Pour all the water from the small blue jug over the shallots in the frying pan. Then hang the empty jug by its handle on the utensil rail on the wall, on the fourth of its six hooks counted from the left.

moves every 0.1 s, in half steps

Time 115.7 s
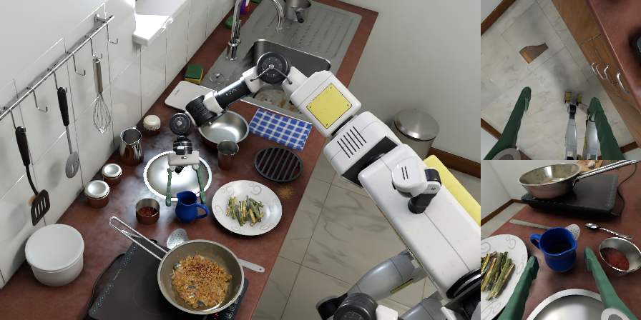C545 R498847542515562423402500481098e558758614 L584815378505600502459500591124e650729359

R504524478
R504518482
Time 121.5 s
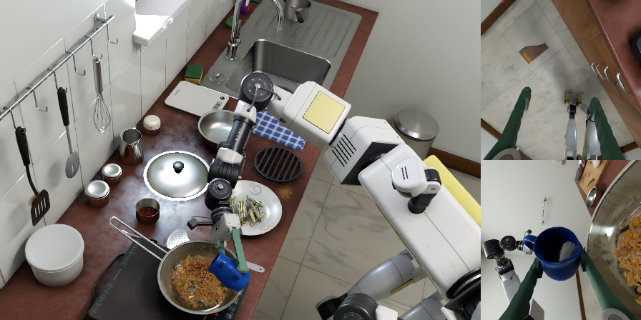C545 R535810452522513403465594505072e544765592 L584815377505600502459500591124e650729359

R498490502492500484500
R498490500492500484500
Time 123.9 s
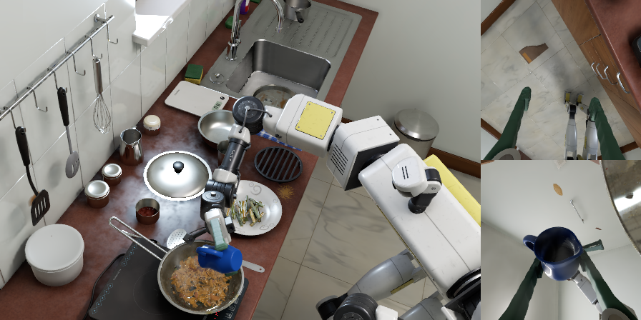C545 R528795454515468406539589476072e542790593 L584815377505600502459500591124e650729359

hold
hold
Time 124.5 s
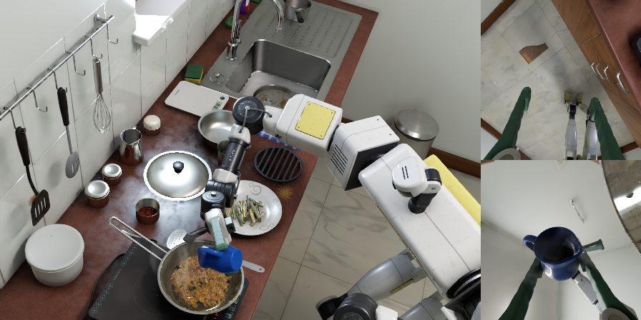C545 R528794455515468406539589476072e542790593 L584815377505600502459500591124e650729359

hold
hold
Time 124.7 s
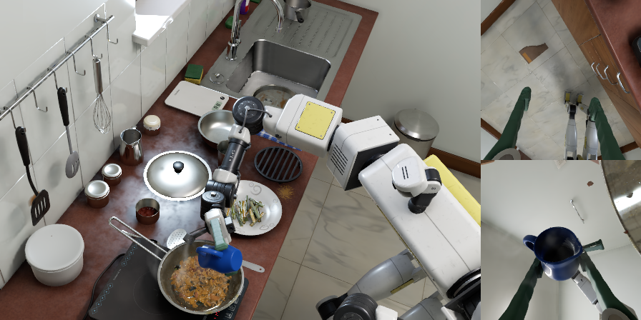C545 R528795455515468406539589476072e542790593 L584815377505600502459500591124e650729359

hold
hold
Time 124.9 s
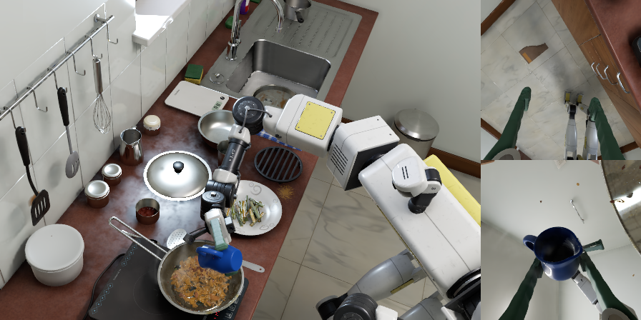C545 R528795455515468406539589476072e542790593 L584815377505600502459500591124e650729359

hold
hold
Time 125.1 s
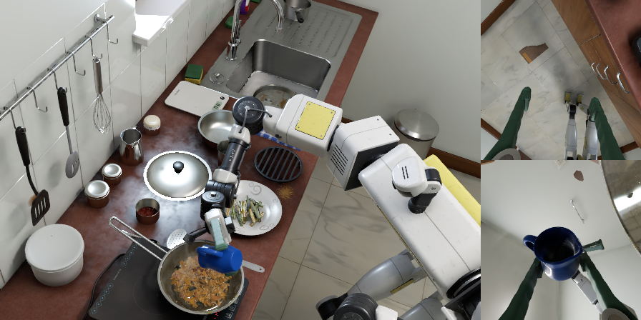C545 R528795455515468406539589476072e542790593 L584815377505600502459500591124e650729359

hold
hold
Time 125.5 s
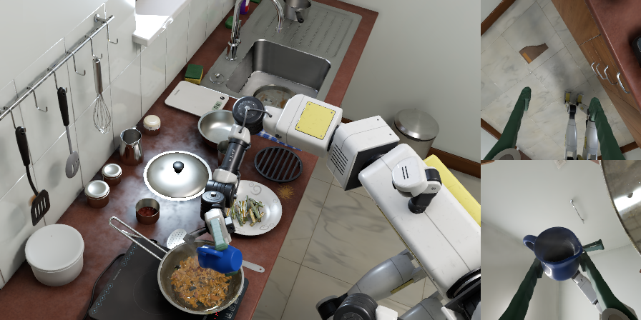C545 R528795455515468406539589476072e542790593 L584815377505600502459500591124e650729359

R494492506504506504500
R490486510506512508500
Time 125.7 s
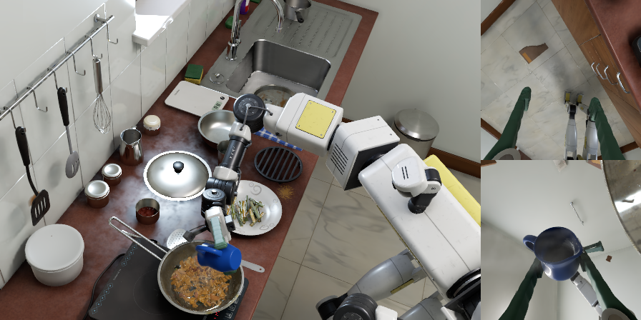C545 R527794455513470405536590476072e543789594 L584815377505600502459500591124e650729359

R484482514510518510500
R478478518514524512500
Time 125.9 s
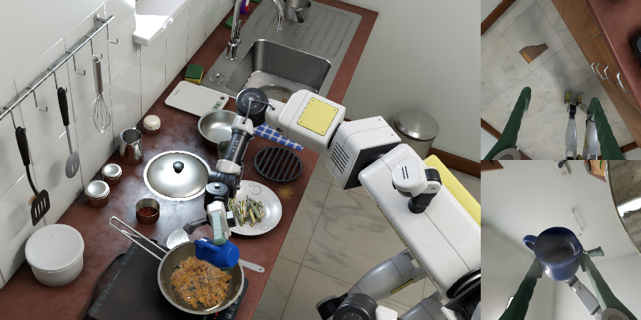C545 R525792456508473404532592477072e544785598 L584815377505600502459500591124e650729359

R472472522516530514500
R466466528518534518500
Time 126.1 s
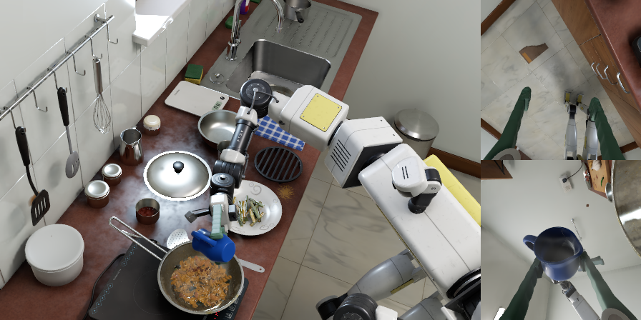C545 R522789459498479402525595479072e547780603 L584815377505600502459500591124e650729359

R462462532522538520500
R460460534524542522500
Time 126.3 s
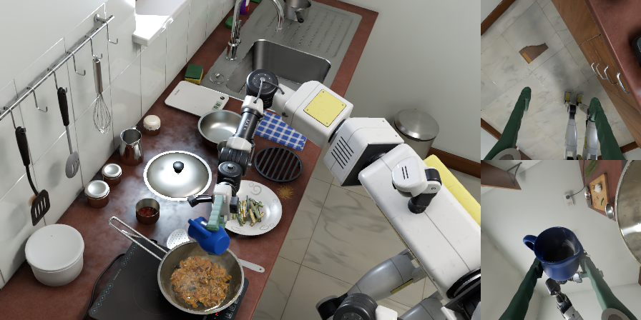C545 R517784463482488402513598486072e550775609 L584815377505600502459500591124e650729359

R460458536524544522500
R458458538524544522500
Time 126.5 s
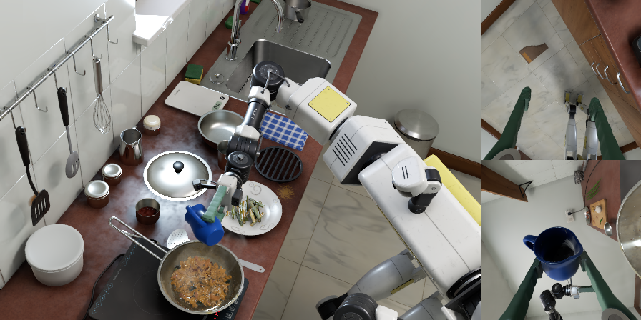C545 R513780468466495406503600494072e554769613 L584815377505600502459500591124e650729359

R456458540522542522500
R452458544520540520500e520466516
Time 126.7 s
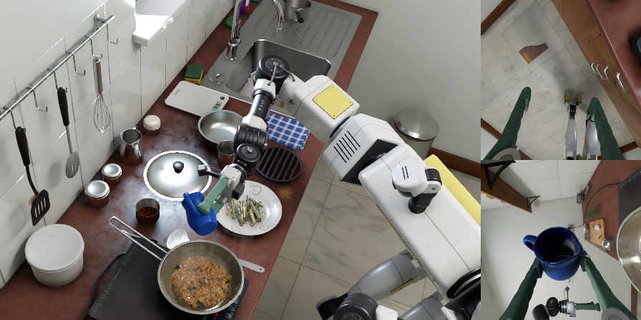C545 R509777471455498411496600500072e557765615 L584815377505600502459500591124e650729359

R446460551520538518500e518470512
R443460557520536518500
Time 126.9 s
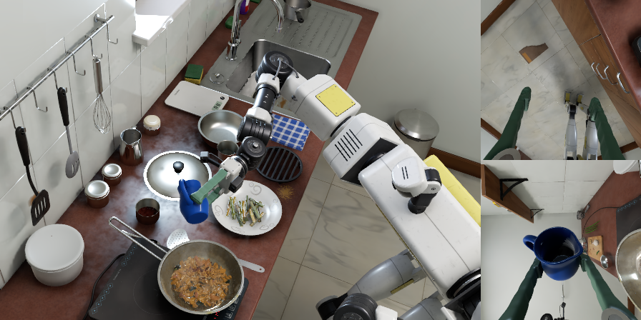C545 R502771478440502420488599511072e559762617 L584815377505600502459500591124e650729359

R439458563518534516500
R435460569516532516500
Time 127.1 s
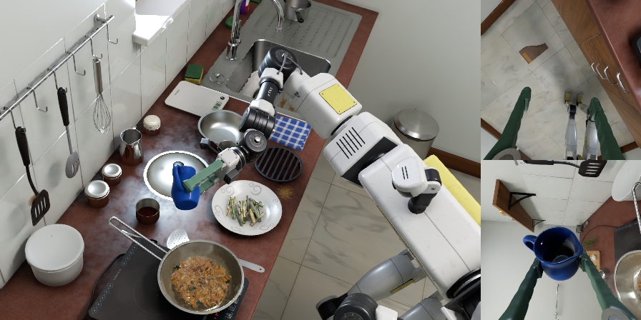C545 R495766485431503428484597520072e561758618 L584815377505600502459500591124e650729359

R433462573516530514500
R429464575514530514500
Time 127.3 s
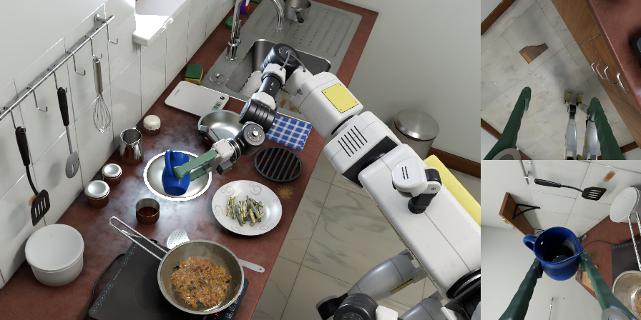C545 R487763494423503436481594527072e563756619 L584815377505600502459500591124e650729359

R427464577514528514500
R429464577514528514500e508494506
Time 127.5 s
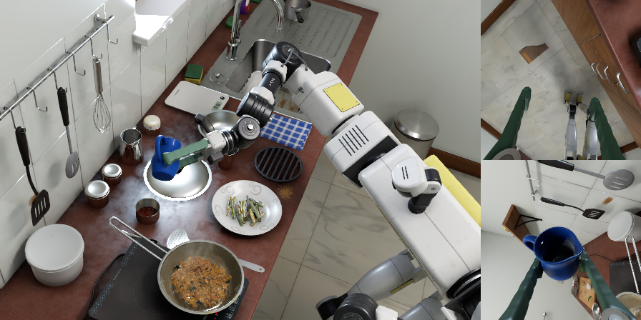C545 R479759502417502445479592535072e565755621 L584815377505600502459500591124e650729359

R429462577514528512500e504494502
R429462577514528512500
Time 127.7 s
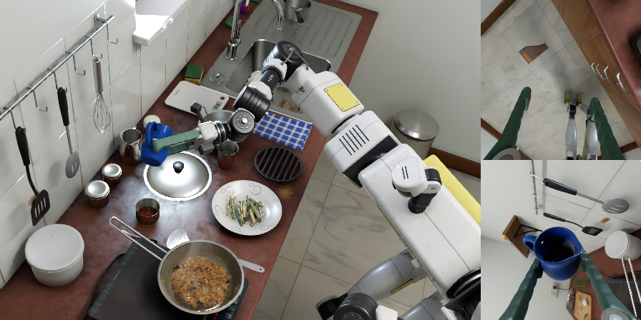C545 R473756509412501452479589540072e565754621 L584815377505600502459500591124e650729359

R431462577514528514500
R431462575514526514500
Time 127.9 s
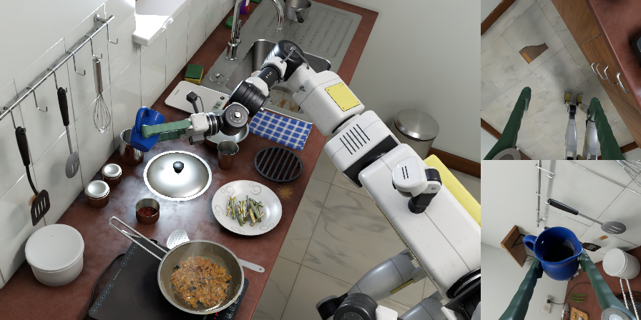C545 R466751517408499461479586547072e566753621 L584815377505600502459500591124e650729359

R431464571512524512500
R433466565510522512500
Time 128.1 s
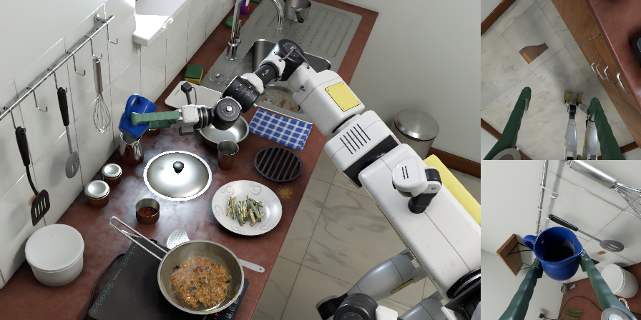C545 R456747527404496471480582554072e566752620 L584815377505600502459500591124e650729359

R437470559510520510500
R444476549508514508500e492500490
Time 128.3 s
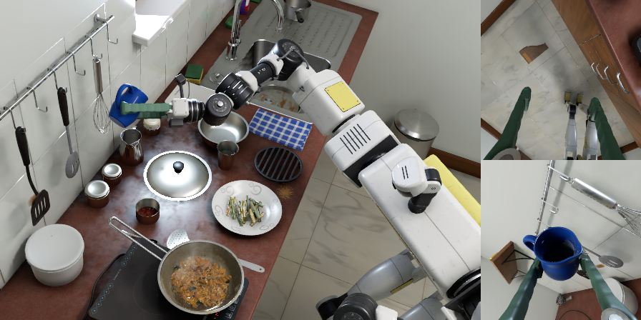C545 R451745532403494477481579558072e565751619 L584815377505600502459500591124e650729359

R452478538504510506500e490502490
R460484528502508504500e492500490
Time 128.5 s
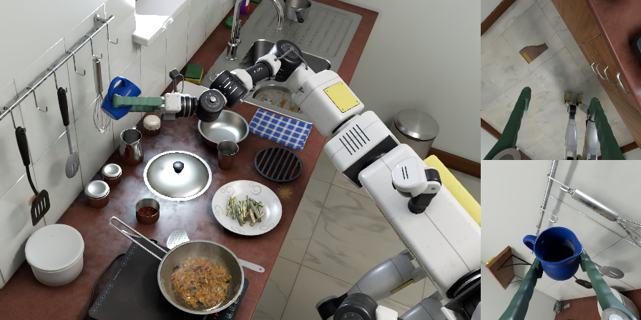C545 R444742537402492481482578560072e564751618 L584815377505600502459500591124e650729359

R470486516502504502500
R482492508
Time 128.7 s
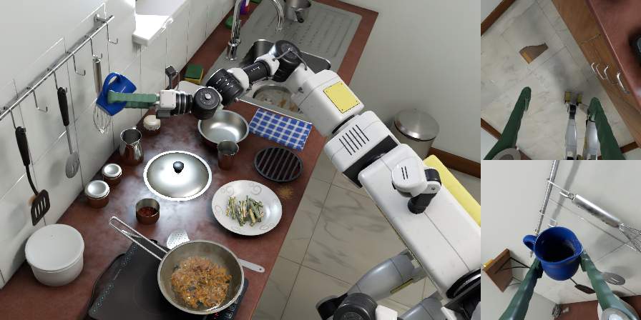C545 R441741539402492482482577561072e563751617 L584815377505600502459500591124e650730359

R490494504
R496498504
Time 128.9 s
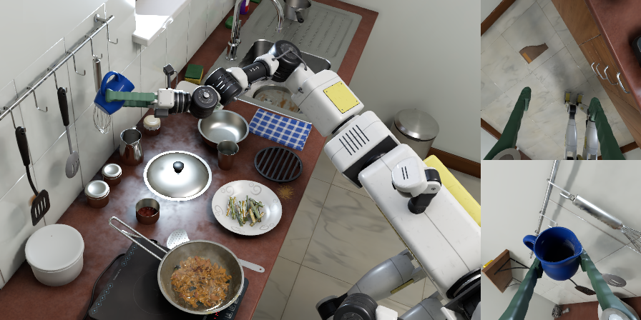C545 R440740539402492482482577561072e563751617 L584815377505600502459500591124e650729359

R498498502
hold
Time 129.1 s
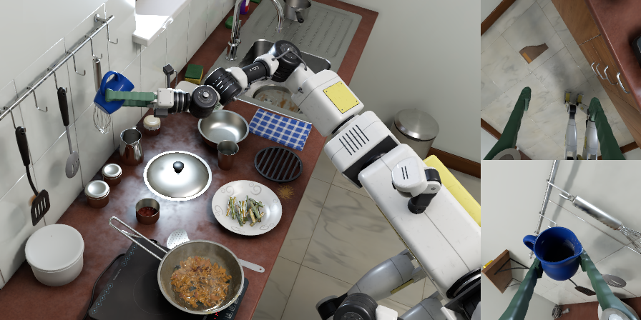C545 R440740539402492482482577561072e563751617 L584815378505600502459500591124e650729359

hold
hold
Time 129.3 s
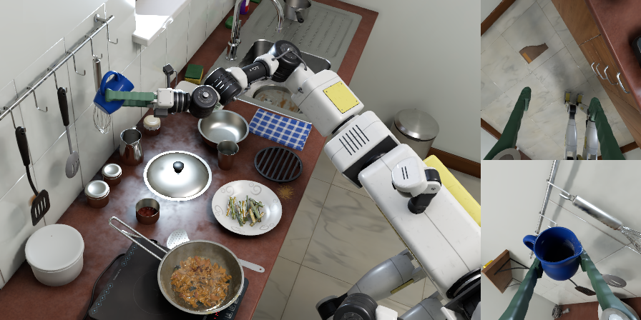C545 R440740539402492482482577561072e563751617 L584815377505600502459500591124e650729359

hold
hold
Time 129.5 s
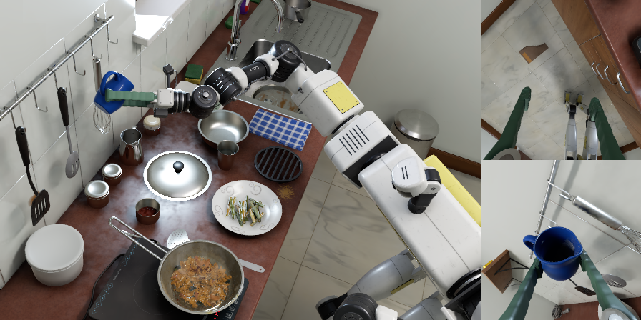C545 R440740539402492482482577561072e563751616 L584815377505600502459500591124e650729359

hold
hold
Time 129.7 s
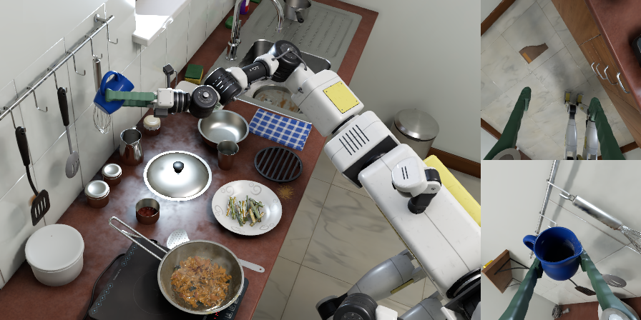C545 R440740539402492482482577561072e563751616 L584815377505600502459500591124e650729359

hold
hold
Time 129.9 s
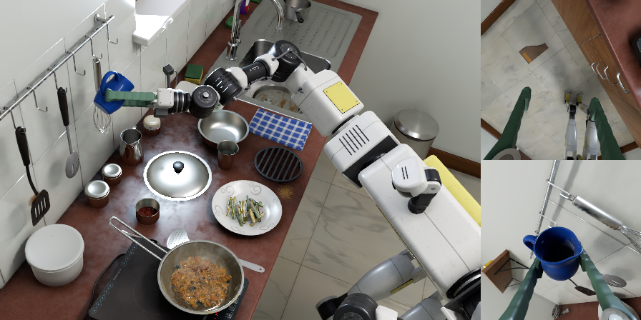C545 R440740539402492482482577561072e563751616 L584815377505600502459500591124e650729359

hold
hold
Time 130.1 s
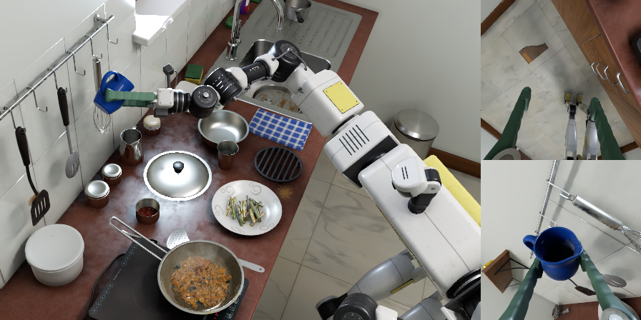C545 R440740539402492482482577561072e563751617 L584815377505600502459500591124e650729359

hold
hold
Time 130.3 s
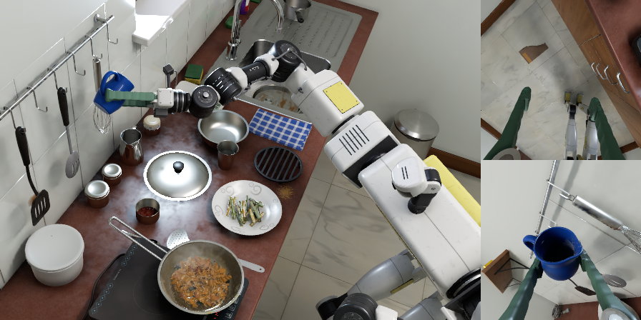C545 R440740539402492482482577561072e563751617 L584815377505600502459500591124e650729359

hold
hold
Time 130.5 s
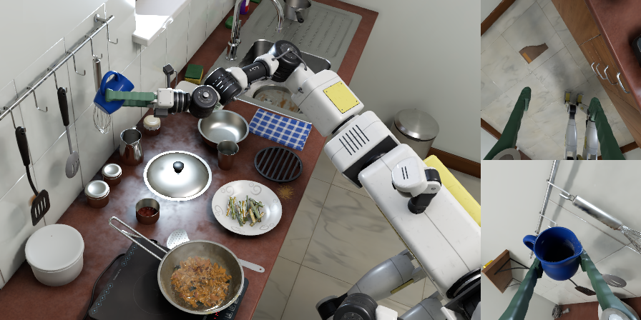C545 R440740539402492482482577561072e563751617 L584815377505600502459500591124e650729359

hold
hold
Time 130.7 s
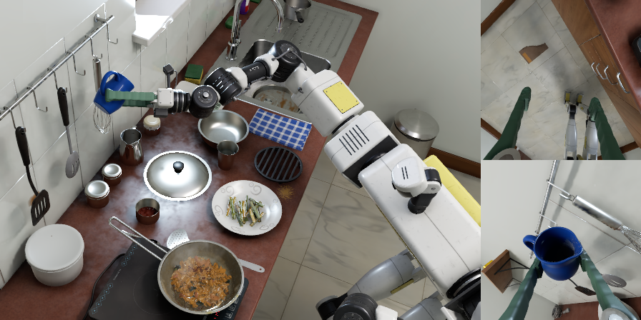C545 R440740539402492482482577561072e563751617 L584815377505600502459500591124e650729359

hold
hold
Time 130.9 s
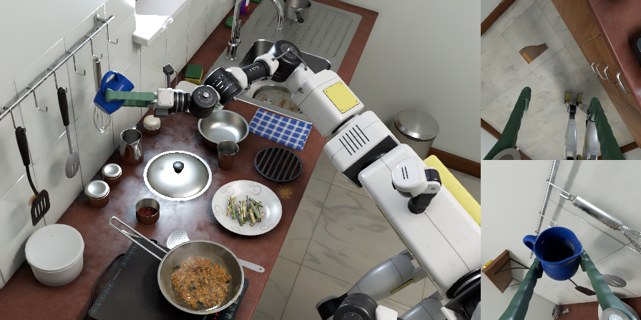C545 R440740539402492482482577561072e563751617 L584815377505600502459500591124e650729359

hold
hold
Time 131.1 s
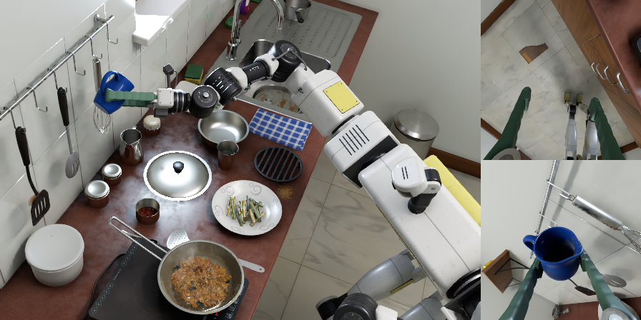C545 R440740539402492482482577561072e563751617 L584815377505600502459500591124e650729359

hold
hold
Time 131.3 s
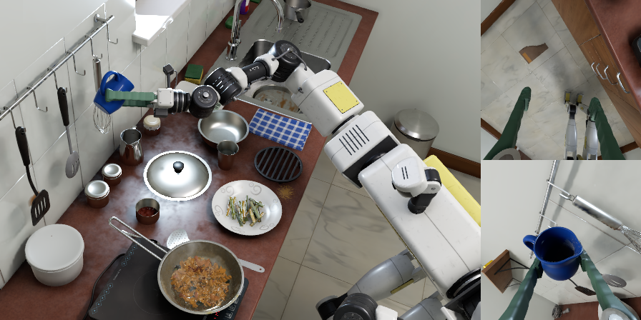C545 R440740539402492482482577561072e563751617 L584815377505600502459500591124e650729359

hold
hold
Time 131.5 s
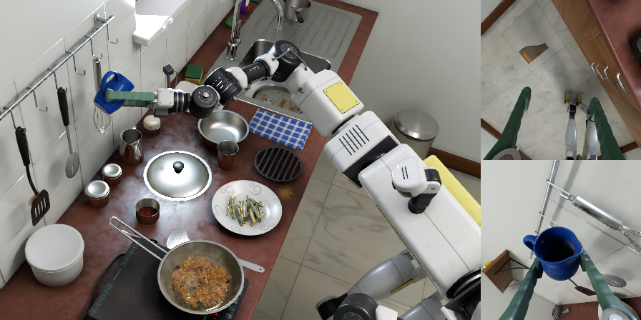C545 R440740539402492482482577561072e563751617 L584815377505600502459500591124e650729359

hold
hold
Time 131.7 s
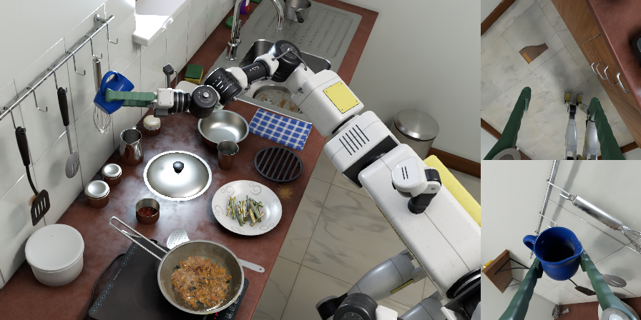C545 R440740539402492482482577561072e563751617 L584815377505600502459500591124e650729359

hold
hold
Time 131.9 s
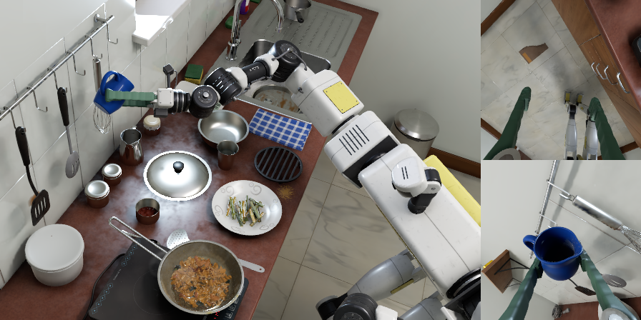C545 R440740539402492482482577561072e563751617 L584815377505600502459500591124e650729359

hold
hold
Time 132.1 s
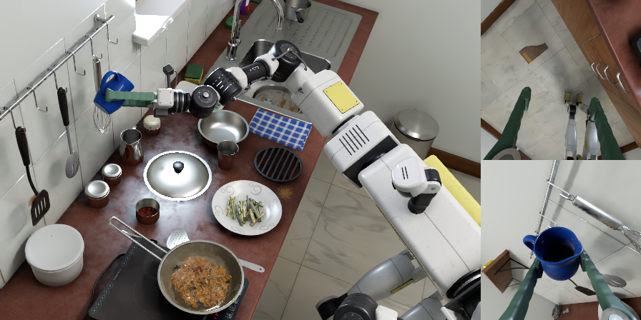C545 R440740539402492482482577561072e563751617 L584815377505600502459500591124e650729359

hold
hold
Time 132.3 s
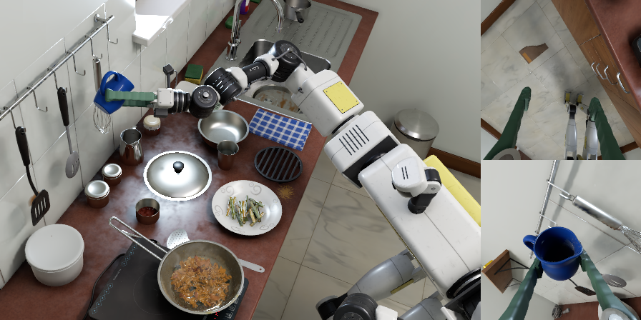C545 R440740539402492482482577561072e563751617 L584815377505600502459500591124e650729359

hold
hold
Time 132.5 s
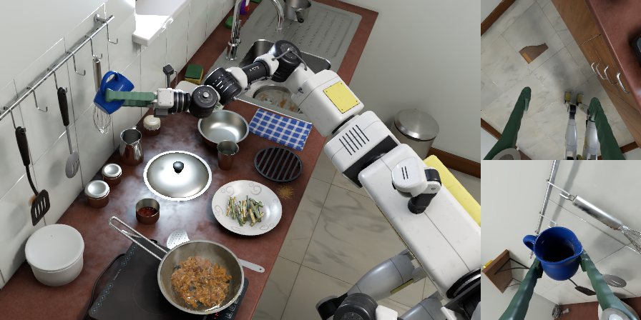C545 R440740539402492482482577561072e563751617 L584815377505600502459500591124e650729359

hold
hold
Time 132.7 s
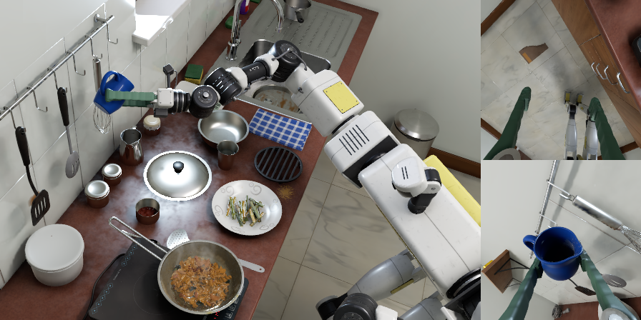C545 R440740539402492482482577561072e563751617 L584815377505600502459500591124e650729359

hold
hold
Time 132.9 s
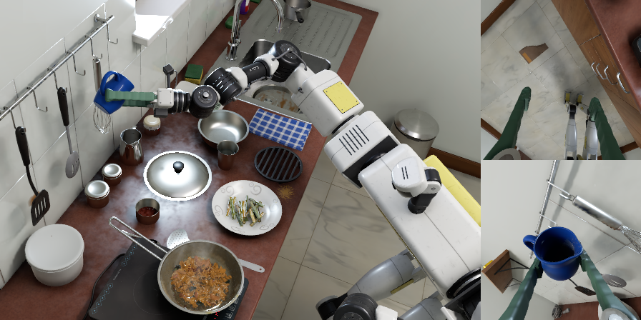C545 R440740539402492482482577561072e563751617 L584815377505600502459500591124e650729359

hold
hold
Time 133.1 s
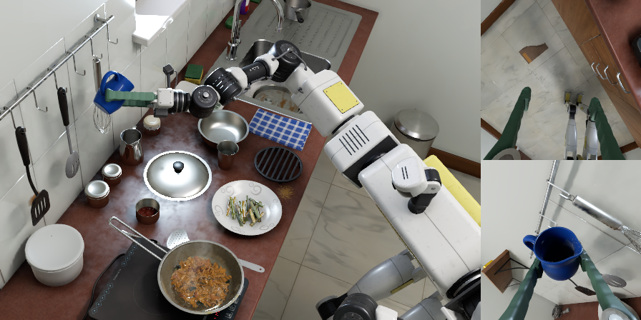C545 R440740539402492482482577561072e563751617 L584815377505600502459500591124e650729359

hold
hold
